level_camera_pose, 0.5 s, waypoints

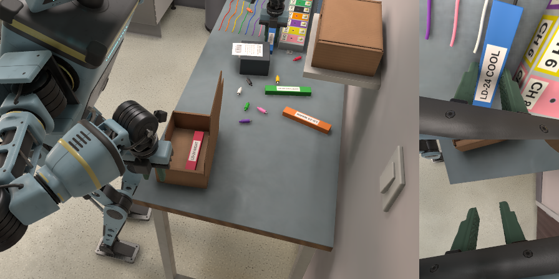R -133 779 569, 7 99 10, 98 -6 -17, 30. L 257 941 1387, 0 100 0, 98 0 -20, 29. Base. Camera 1760, 0 75 66, 100 0 0
R467695392507599510598494483030 L564735597500600500598500480029 B500500500

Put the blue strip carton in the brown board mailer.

L560709593500600500598500480025
